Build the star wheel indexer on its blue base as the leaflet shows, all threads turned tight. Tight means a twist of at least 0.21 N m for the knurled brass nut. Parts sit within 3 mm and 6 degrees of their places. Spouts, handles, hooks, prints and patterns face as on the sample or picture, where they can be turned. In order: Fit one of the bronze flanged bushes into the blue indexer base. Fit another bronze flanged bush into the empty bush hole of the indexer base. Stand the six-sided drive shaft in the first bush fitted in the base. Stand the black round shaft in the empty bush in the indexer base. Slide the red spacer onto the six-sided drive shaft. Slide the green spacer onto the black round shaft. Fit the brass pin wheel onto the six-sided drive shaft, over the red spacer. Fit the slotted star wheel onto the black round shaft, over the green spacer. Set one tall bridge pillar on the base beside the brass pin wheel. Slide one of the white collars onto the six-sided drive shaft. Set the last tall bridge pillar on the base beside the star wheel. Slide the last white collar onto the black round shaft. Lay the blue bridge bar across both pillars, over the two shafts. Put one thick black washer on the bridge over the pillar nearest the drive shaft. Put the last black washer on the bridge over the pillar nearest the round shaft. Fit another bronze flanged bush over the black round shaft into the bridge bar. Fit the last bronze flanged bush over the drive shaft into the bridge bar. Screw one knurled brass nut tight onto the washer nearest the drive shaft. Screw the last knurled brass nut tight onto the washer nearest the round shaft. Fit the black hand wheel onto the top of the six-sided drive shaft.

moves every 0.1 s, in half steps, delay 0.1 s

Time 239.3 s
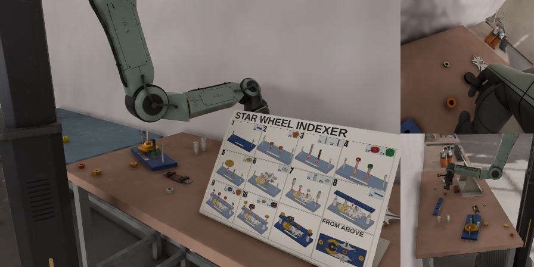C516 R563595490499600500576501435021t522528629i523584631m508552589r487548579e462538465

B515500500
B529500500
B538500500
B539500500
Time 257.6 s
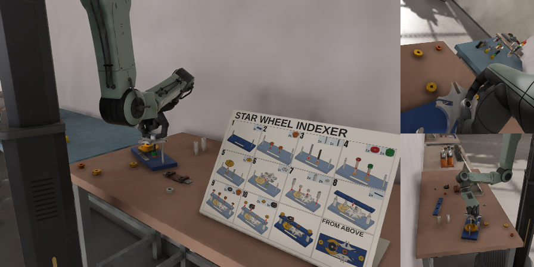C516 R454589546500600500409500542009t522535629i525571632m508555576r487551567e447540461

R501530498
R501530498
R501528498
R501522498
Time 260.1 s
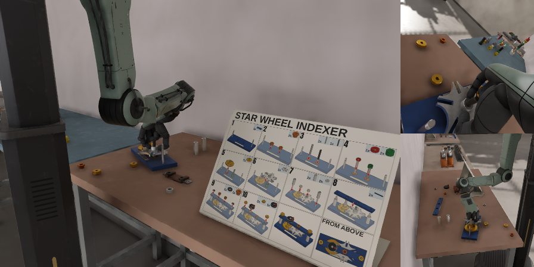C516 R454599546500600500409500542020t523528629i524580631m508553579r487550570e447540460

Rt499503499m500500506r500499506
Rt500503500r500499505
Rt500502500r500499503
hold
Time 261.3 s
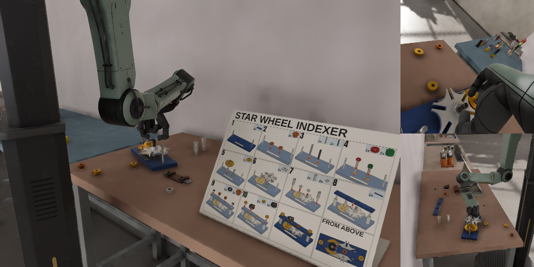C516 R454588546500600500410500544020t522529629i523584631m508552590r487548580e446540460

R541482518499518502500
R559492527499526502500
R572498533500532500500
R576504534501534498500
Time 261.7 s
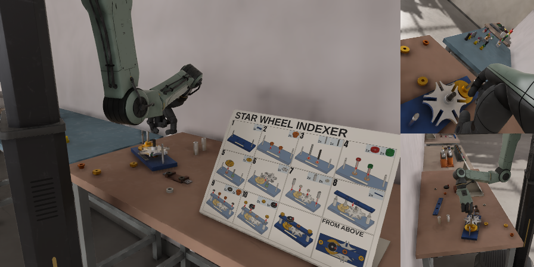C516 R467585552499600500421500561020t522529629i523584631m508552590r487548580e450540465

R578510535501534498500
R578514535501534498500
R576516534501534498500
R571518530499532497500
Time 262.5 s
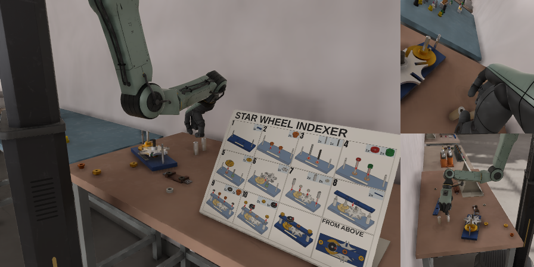C516 R494592564499600499454500589020t522529629i523584631m508552590r487548580e458538473

R509516504501508498500
R503510502
hold
hold
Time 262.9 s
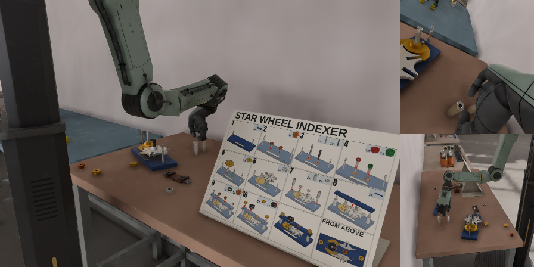C516 R496595565500600500459500591020t522529629i523584631m508552590r487548580e459537473

R495504497t500501500i500499500
R492512494
R492522494t500504499i500496499m500500498r500500498
R495526497t500500499i500499500m499500500r499500500
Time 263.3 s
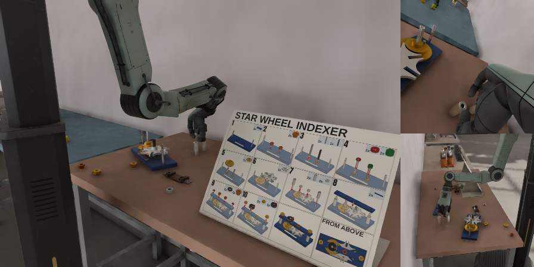C516 R495596564500600500459500591019t522530629i523583630m508552590r487548580e458538472

R498522499t500502499i500497499m500500499r500500499
R500514500t500499501i500501501m500500501r500500501
R500506500i500501500
R500502500
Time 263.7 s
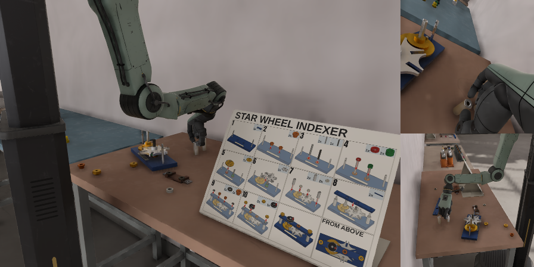C516 R495601564500600500459500591016t522531628i523581630m508552589r486548579e458538472

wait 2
Rt500502500i500499501
Rt500505500i500495501
Ri500495500
Ri501494500
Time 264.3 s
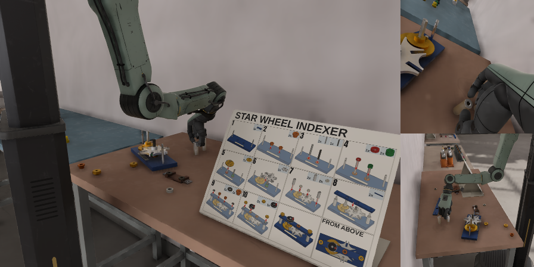C516 R495601564500600500459500591013t522534629i523579631m508552590r486548580e458538472

Ri501494500
Rt500501500i501495500
Rt500502500i501494500
Rt500501500i500499500
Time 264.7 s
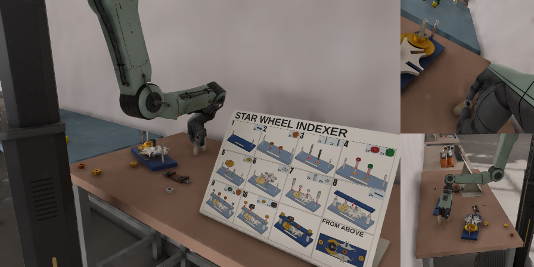C516 R495601564500600500459500591008t522536629i524573631m508552590r486548580e458538472

Rt500501499i500498499m500500499
Rt500504497i500496497m500500496r500500497
Rt501506497i501494496r500500496
Rt501505498m500500496
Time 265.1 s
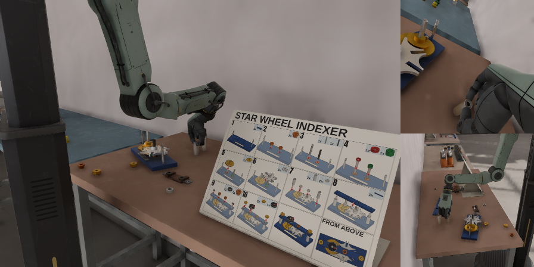C516 R495601564500600500459500591006t522537628i524572631m508552588r486548579e458538472

Rt501506498i501493497m500500496r500500497
Ri501494498m500500496r500500497
Rm500500496r500500497
R500498500i501494498m500500496r500501497
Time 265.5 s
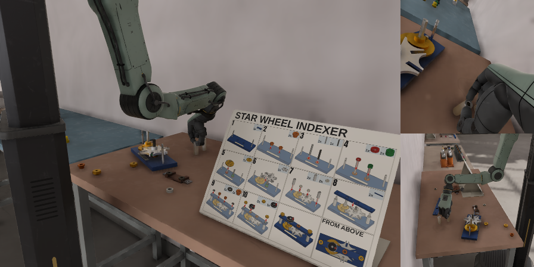C516 R495601564500600500459500591005t522537628i524571630m508553583r486549574e458538472

R497490501500502500500m500500496r500501497
R494480501500504500500
R481470504500510500500m500501497r500501497
R464464507500516500500
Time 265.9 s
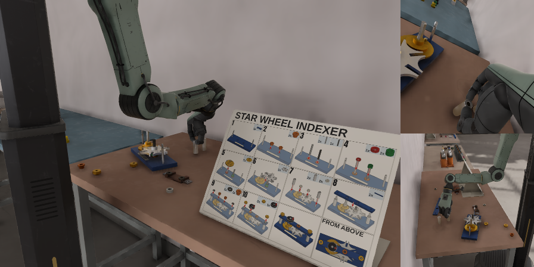C516 R494599564500600500460500592005t522537628i524571631m508553578r486550570e457538471

R445458511500522500500
R431454514500526500500r500502499
R420454516500528500500
R416456519500528500500
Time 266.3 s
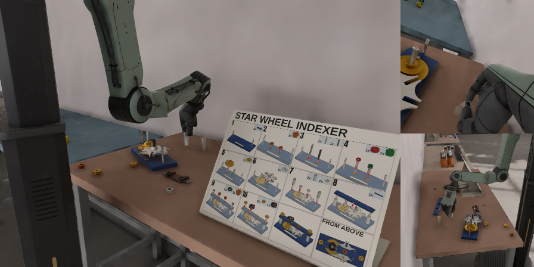C516 R481588567500600500478500598006t522537628i524571631m508554576r486552568e449540464

R414460518502530501500
R414462518502530501500
R411462518501530503500
R411464518501528503500
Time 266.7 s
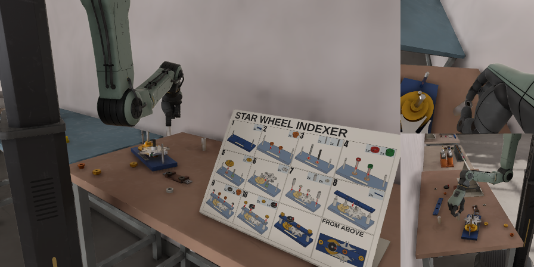C516 R464580570501600500498500600006t522537628i524571631m508554576r486552568e445540459

R417472517500526500500
R427478516500524500500
R439486512501520503500
R453494510501516503500
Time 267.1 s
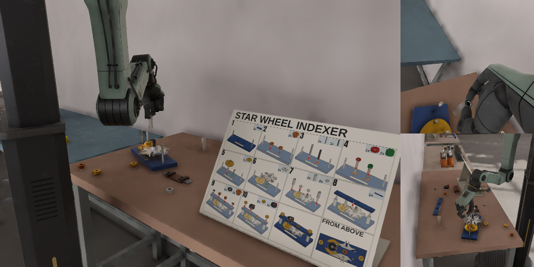C516 R446574574501600500518500598006t522537628i524571631m508554576r486552568e444540461

R472504506499510502500
R486508503
R494506501500502500500
hold
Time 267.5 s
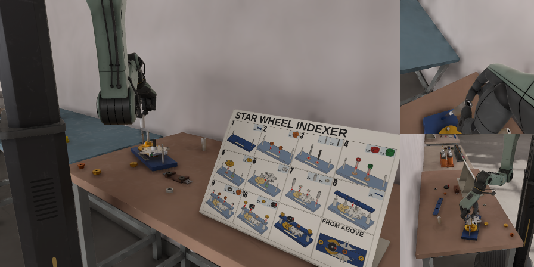C516 R439574575500600500526500596006t522537628i524571631m508554576r486552568e443540463

hold
hold
R499510502
R498518503
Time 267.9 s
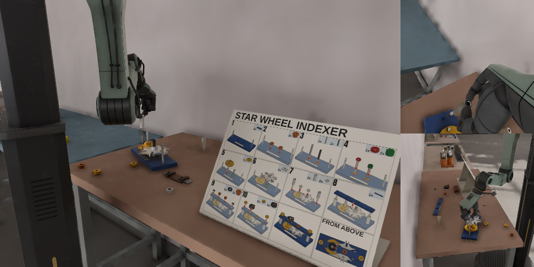C516 R439574576500600500527500596006t522537628i524571631m508554576r486552568e443540463

R499520502
R499516502
R500510500
hold
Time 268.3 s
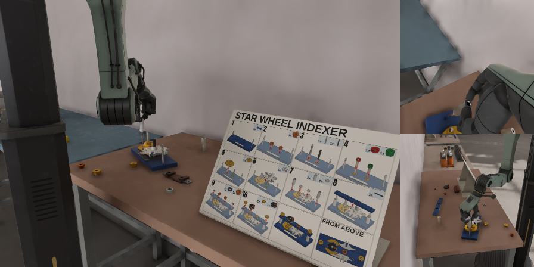C516 R438579576500600500527500596006t522537628i524571631m508554576r486552568e443540462

hold
hold
R500508500
R500520500
R501536498
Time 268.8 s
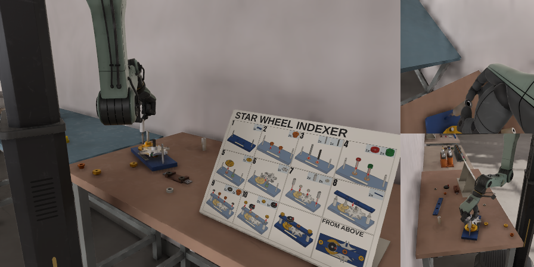C516 R438579576500600500527500596006t522537628i524571631m508554576r486552568e443540462

R501546496
R499548497
R500546500
R500538500
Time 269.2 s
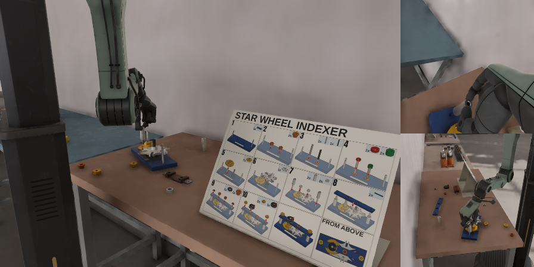C516 R438589576500600500527500596006t522537628i524571631m508554576r486552568e443540460

R501528498
R500518500
R500512500t501506498i501493497
hold
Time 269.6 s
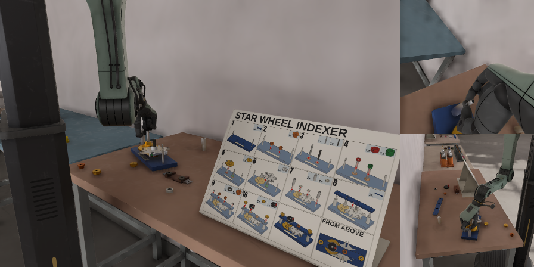C516 R439595576500600500527500596005t522538628i524570630m508554576r486552568e443540460

hold
hold
R501508498
R502506497
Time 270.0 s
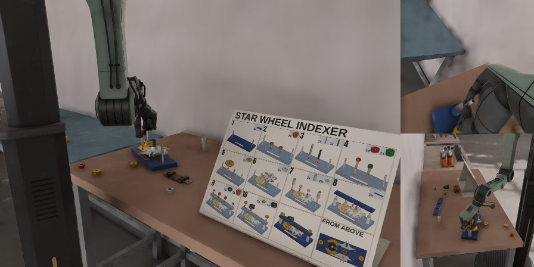C516 R439595576500600500527500596005t522538628i524570630m508554576r486552568e443540460

R501506498
R501506503
hold
R496506502
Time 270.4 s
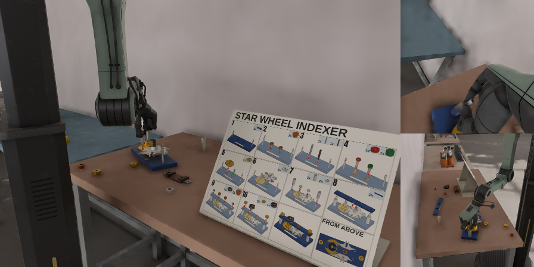C516 R439595576500600500527500596005t522538628i524570630m508554576r486552568e443540460

hold
R497506498
hold
R501506496
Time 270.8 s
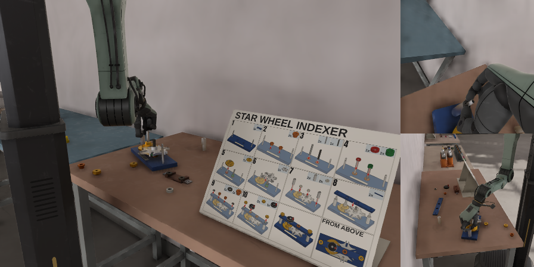C516 R438595576500600500527500596005t522538628i524570630m508554576r486552568e443540460

hold
hold
R501508498
R500510500
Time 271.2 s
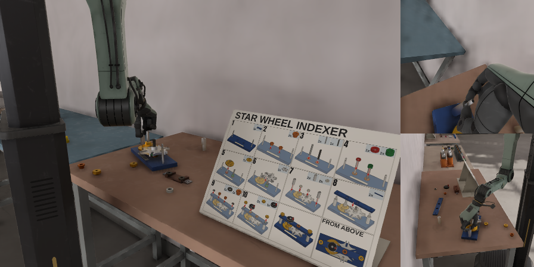C516 R438595576500600500527500596005t522538628i524570630m508554576r486552568e443540459

hold
hold
R502508497
R503506495
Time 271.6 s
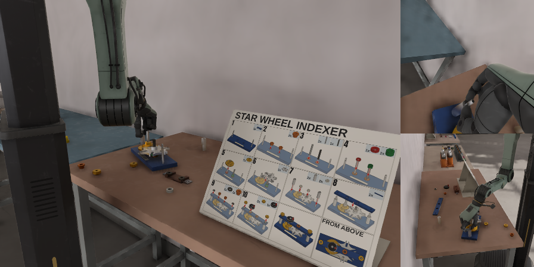C516 R438595576500600500527500596005t523538628i524570630m508554576r486552568e443540460

R504506498
R502506501
R501506503
R499506502
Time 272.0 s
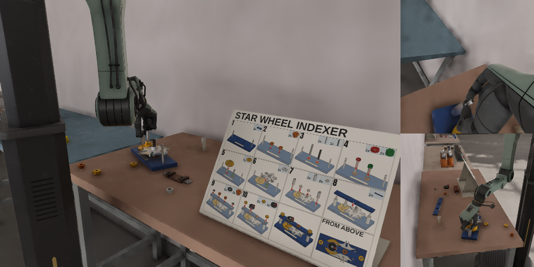C516 R439595576500600500527500596005t523537628i524570630m508554576r486552568e443540460

R496506499
R497506498500498500500
R498506496500500500500
R499506494500504500500
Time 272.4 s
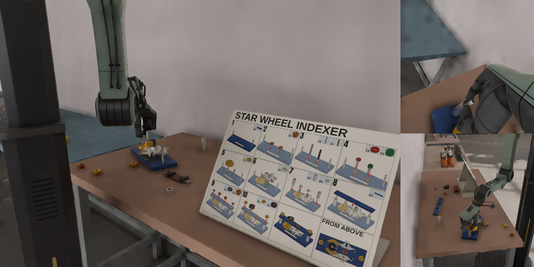C516 R438595576500600501527500596005t523538628i524570630m508554576r486552568e443540460

hold
R501506496
hold
hold
R499508497
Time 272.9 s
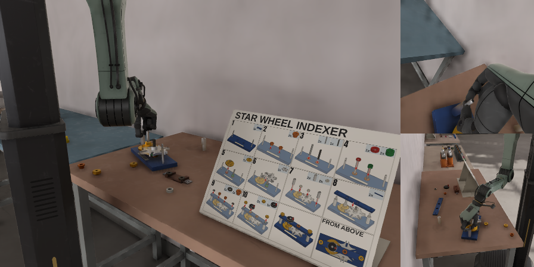C516 R439595576500600501528499596005t523538628i524570630m508554576r486552568e443540459

R500510500498498499500
hold
hold
R502508497
R503506495
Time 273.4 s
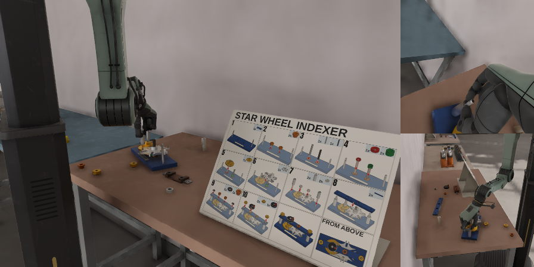C516 R439595576500600501527499596005t523538628i524570630m508554576r486552568e443540460

R504506498
R503506502
R501506503
R498506503
